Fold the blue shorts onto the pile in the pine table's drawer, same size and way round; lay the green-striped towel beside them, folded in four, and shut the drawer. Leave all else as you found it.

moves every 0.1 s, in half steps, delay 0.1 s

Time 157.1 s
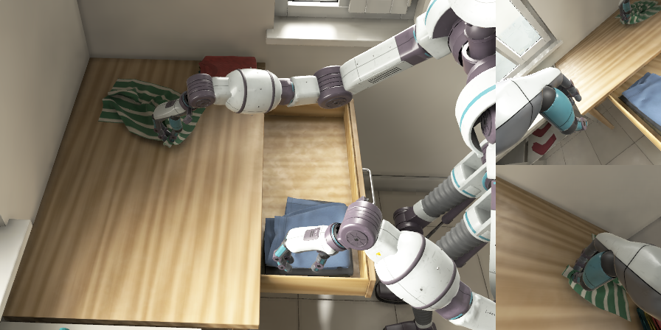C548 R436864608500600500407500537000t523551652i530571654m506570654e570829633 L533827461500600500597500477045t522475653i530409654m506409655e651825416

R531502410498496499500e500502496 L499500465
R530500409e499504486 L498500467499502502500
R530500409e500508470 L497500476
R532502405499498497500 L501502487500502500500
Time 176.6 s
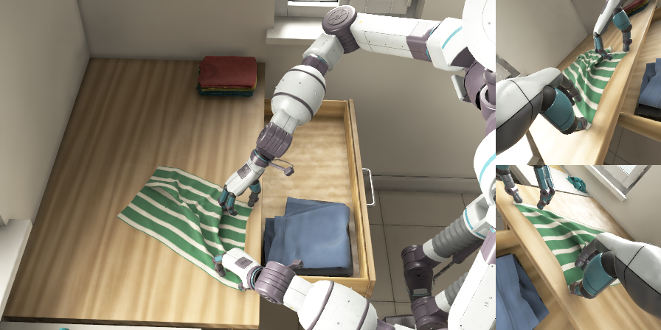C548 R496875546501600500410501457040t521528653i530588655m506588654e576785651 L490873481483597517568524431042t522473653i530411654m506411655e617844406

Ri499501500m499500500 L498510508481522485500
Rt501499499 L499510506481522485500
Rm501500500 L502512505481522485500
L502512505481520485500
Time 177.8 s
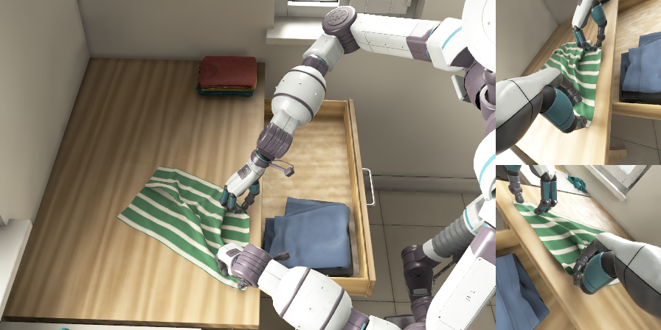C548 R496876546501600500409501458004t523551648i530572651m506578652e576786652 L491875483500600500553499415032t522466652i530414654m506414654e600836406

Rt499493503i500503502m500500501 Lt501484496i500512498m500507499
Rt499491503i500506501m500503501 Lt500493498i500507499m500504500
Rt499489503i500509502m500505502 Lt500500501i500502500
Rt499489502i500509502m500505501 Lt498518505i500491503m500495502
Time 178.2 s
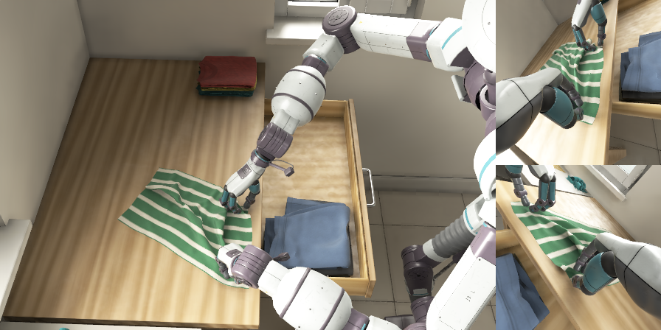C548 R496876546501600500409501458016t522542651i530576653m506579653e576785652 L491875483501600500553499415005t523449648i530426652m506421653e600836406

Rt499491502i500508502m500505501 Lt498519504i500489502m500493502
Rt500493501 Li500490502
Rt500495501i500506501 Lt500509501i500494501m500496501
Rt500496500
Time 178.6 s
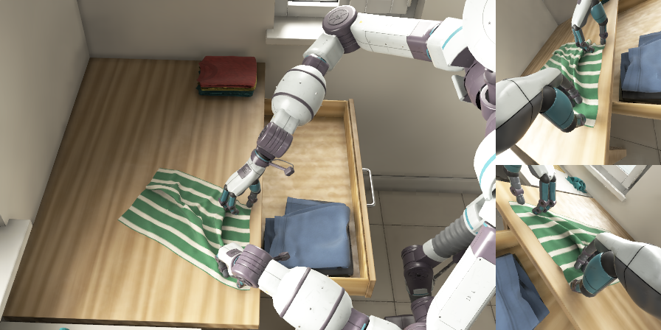C548 R496875546501600500409501458031t521532653i530582655m506585654e576785652 L491875483500600500553499415030t521467653i530416654m506416654e600836406

Rt500502500i500501500 Lt500499500i500501500m500502500
Rt501508498i500496499m500498499 Lt501493500i500502500m500502500
Rt501515497i500491498m500496499 Lt501485497i500507498m500504499
Rt502521495i500487497m500494498 Lt502479495i500512497m500505498
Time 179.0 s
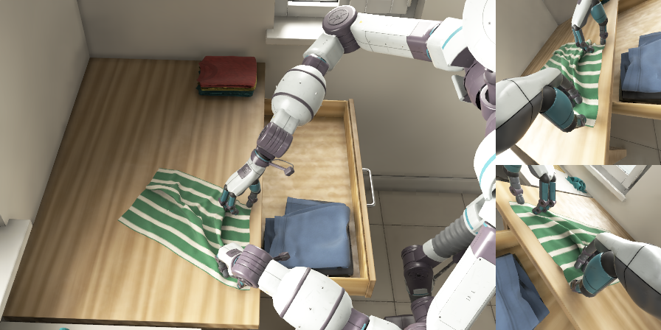C548 R496875546501600500409501458027t522536653i530582654m506584654e576785652 L491875483500600500553500415027t522464653i530417654m506417654e600836406

Rt502524492i500484495m500492497 Lt502476491i500516495m500508497
Rt502520493i499487496m500492498 Lt502484494i500511497
Rt502515494i499489496m500493498 Lt501488495i500509497m501507498
Rt501513495 Lt501491497m501504499
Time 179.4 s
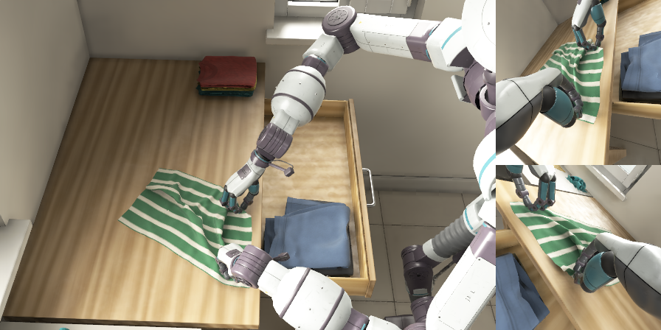C548 R496876546501600500409501458000t523554648i529571652m506575651e576786652 L491876483501600500553499415000t523444647i530430651m506425651e600836406

Rt501510496i500490497m500497500 Lt498518507i500491504m500495504
Rt501506498i500493498m500500501 Li500493504m499495504
Ri500492498m500499501 Lt499514505m499498503
Rt500504499i500493499m500500501 Lt500500501i500498501m500499501
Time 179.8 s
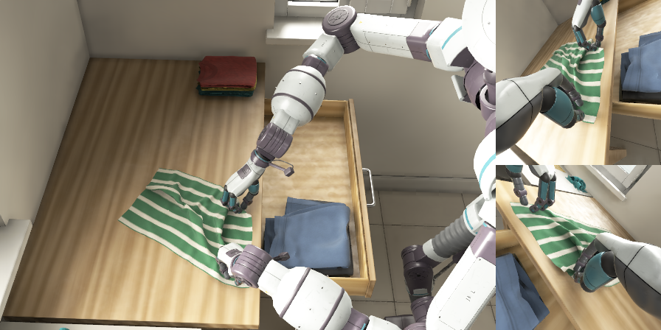C548 R496876546501600500409501458000t523554649i529571652m506572652e576785652 L491875483500600500553499415013t521457653i530425654m506423654e600836406

Rt500503500i500494499 Lt501494499i500501499m500501499
Rt500502500i500496499 Lt501493498i500502499m500501499
Rt501508498i500492498m500498500 Lt501491498i500504499m500503499
Lt501487496i500508498m500504499
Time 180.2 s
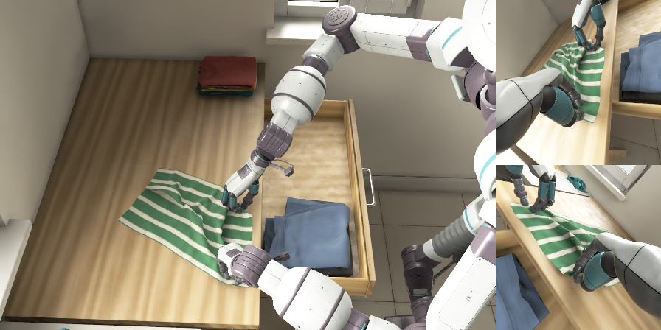C548 R496876546501600500409501458000t522552650i529570653m506572652e576785652 L491875483500600500553499415007t522452652i530426653m506424654e600836406

Rt501507498i500493498 Lt502482493i499511496m500506498
Rt500505498 Lt501488495i499508497
Rt501512496i500490496m500497499 Lt502485494i499511496m501505498
Rt501513495i500488496 Lt503485494i500512496
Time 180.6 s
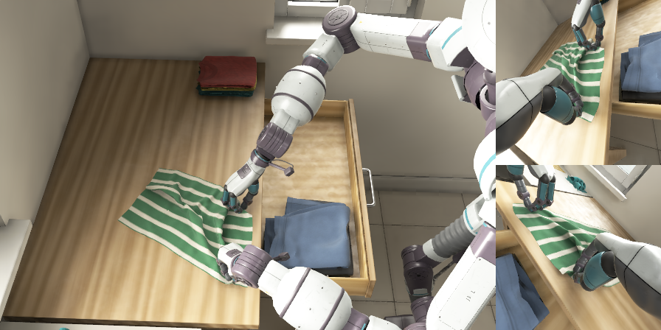C548 R496876546501600500409501458000t523552650i529570654m506571653e576785652 L491875483501600500553499415000t521443649i529430652m506430652e600836406

Rt502520491i500484493m500494498 Lt504482492i500514495m500504499
Rt502522490i499482493 Lt504481491i500516494m500504499
Rt502523490m500495498
Ri499482492m501495498 Lt504481491i499517493m500504499
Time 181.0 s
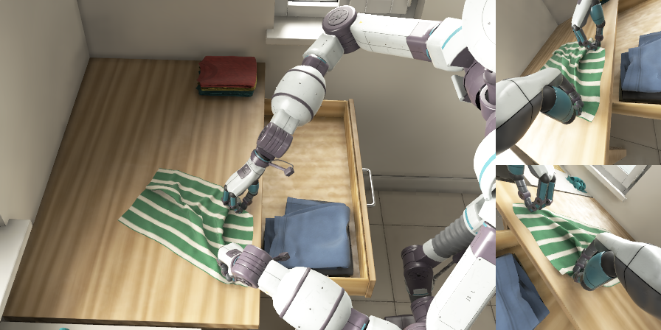C548 R496876546501600500409501458000t522553650i529569654m506568652e576785652 L491875483500600500553499415000t521441649i530430653m506433651e600836406

Rt503523490i500481492m501495498
Lt500510504i500497501m500496503
Rm500494498 Lt500507504i500501502m500499503
Rt503524489 Lt500505503m500501502
Lt501499502i500502501m500504501
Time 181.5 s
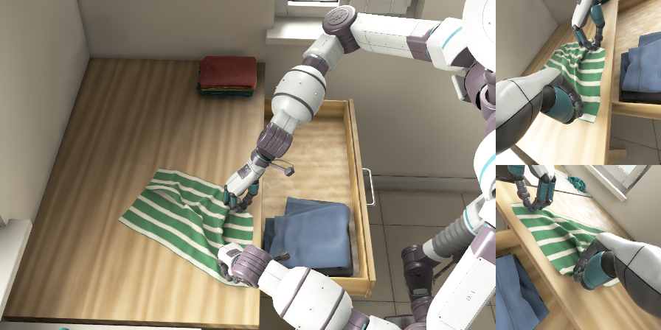C548 R496875546501600500409501457000t522554651i528569654m506567652e576785652 L491875483500600500553500415000t521448652i530431654m506432654e600836406

Ri500480492 Lt501497501i500505500m500505500
Lt501496500i500506500m500505500
Li500507499
Ri502479491m501494497 Lt501488496i500508497m500504498
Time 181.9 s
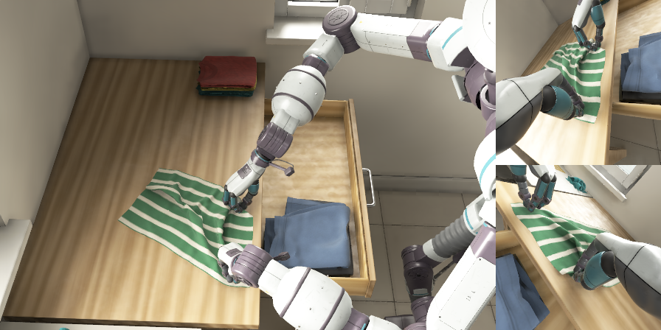C548 R496875545501600500410501457000t522554651i527569654m506567652e576785652 L491875483500600500553500415000t521448654i530434656m506437655e600836406

R499502502t504525489 L500504500t503476491i499516493m501508496
R499498502 L498498499t505465484i499523489m501511494
R500492500 L498492499t505465484
R500486500 L498488499
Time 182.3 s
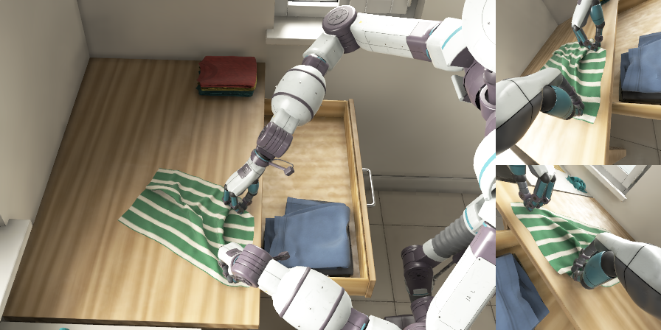C548 R496875546501600500409501458000t525555651i534568654m507566652e576785652 L491875483501600499553499415000t520445653i529435655m506439654e600836406

R501482498m500495498 L500484500
R500482500 L502480501
R500480500 L502478501
R497478501e495484504 L500478500
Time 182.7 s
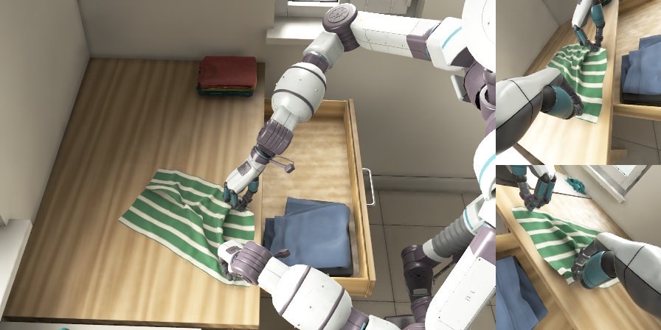C548 R496872546501600500409501458000t525555651i534568654m506565652e576784652 L491871483500600500553499415000t519445653i528435655m506439654e599835405

R498474499e495482504 L500476500t502504500i501501499m500497500
R500472500e497484505 L500474500
R503480499e500490504 L500480500t502503500
L500492500t502492497i500507498m500501499
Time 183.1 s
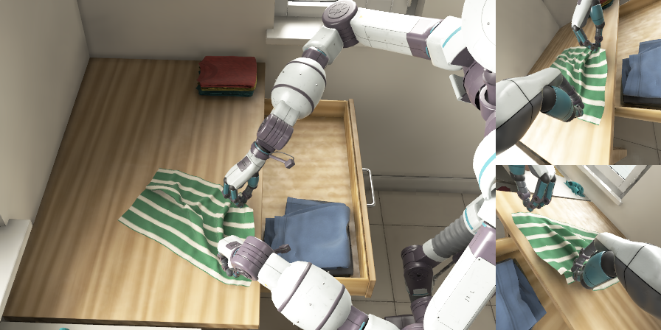C548 R496866546501600500409501458000t525555651i534568654m506565652e576781653 L491866483500600500553499415000t520448653i529434655m506436654e598834404

Li500507498m500503499
Lt501496499i500503499m500501500
Lt501500499i500501499
Li500501500m500499500
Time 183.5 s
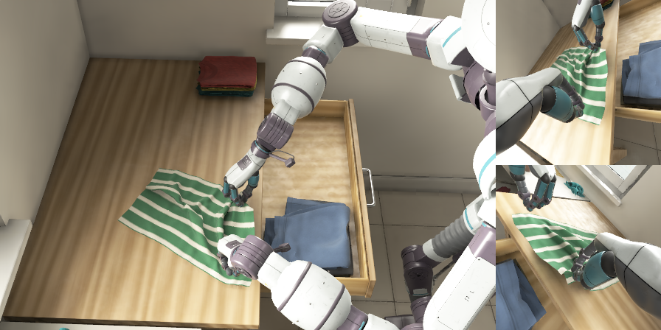C548 R496866546501600500409501458000t525555651i534568654m506565652e576780654 L491866483501600500553499415000t520448653i530435655m506437654e598834404

Lt501499499m500500499
Lt501497499i500502499
Lt501498499i500501499m500499500
L502502501t501508501i500491501m500490502
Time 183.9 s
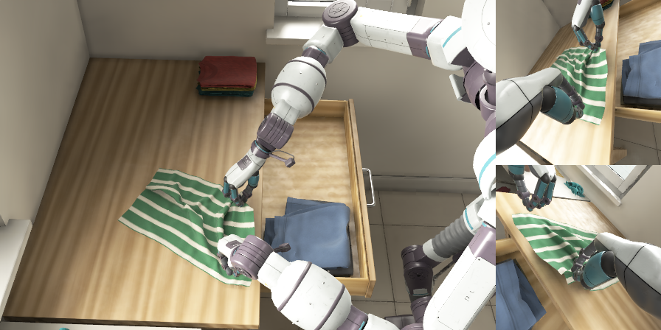C548 R496866546501600500409501458000t525555651i534568654m506565652e576780654 L491866483501600500553499415000t520449652i530435655m506436653e597834404

L503502504t501522501i500483501m500483501
L503504506502500501500t501526501i500480501m500480500
L503504506502498501500i500481499m500485499
L505504507i500489499m500489500
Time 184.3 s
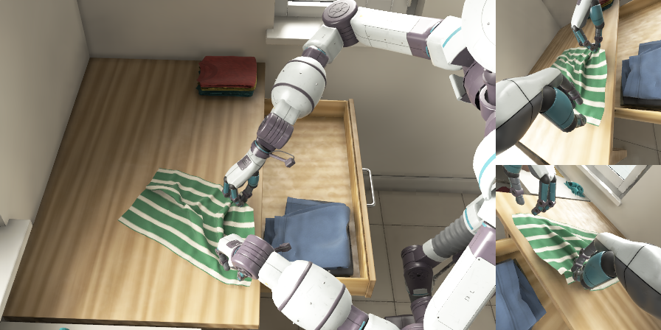C548 R496866546501600500409501458000t525555651i534568654m506565652e576780654 L492866484500600500553500415034t521471653i530416656m506417654e598834405

L505504507502498501500t500502500
L505506507
L505506507502498501500
L506504510m500499500
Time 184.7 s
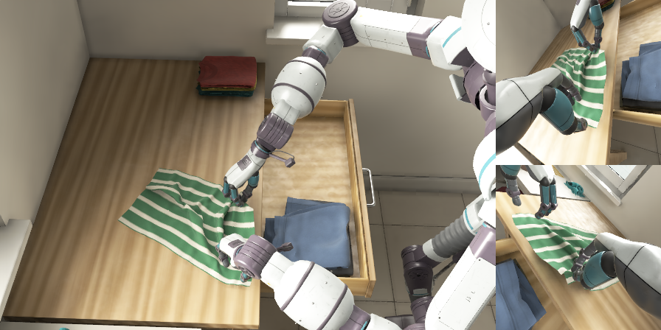C548 R496866546501600500409501458000t525555651i534568654m506565652e576780654 L493867485500600501554501416046t521476653i530409655m506409654e599835405

L506504510502498501500
L505504507
L503504506501498503500
L503506506
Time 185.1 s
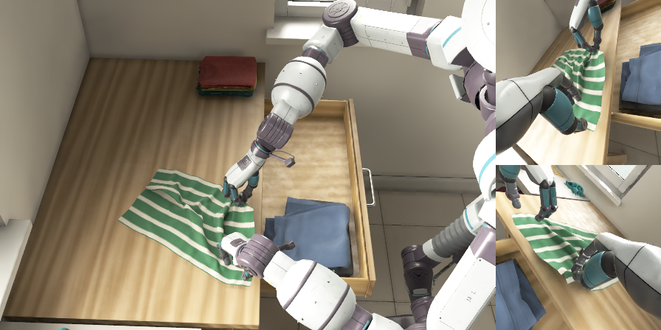C548 R496866546501600500409501458000t525555651i534568654m506565652e576780654 L494868487499600502555502417047t521476653i530409655m506409654e600837406

L505506507502500501500
L504504505
L503506504502500501500
L502518501
